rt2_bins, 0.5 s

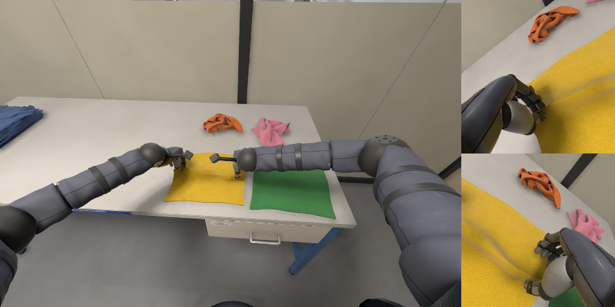R 606 -123 843, 7 7 -99, 98 -19 5, 48, tips 15 15 124, 21 79 125, 4 79 125, -13 79 122, -28 81 110. L 649 95 852, 3 -9 -100, -98 20 -5, 1, tips 16 -43 122, 21 -58 125, 4 -58 125, -12 -53 122, -27 -54 109. Base. Head -10 45. Camera 130 -14 1427, 70 -12 -71, -17 -98 0

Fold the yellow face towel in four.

0 128 128 122 128 128 128 93 128 124 128 128 133 128 128 132 128 128 133 128 128 132 128 128 128 128 128 128 128 255 128 128 128 128 128 128 128 128 128 128 128 128 128 128 128 128 128 128 128 128
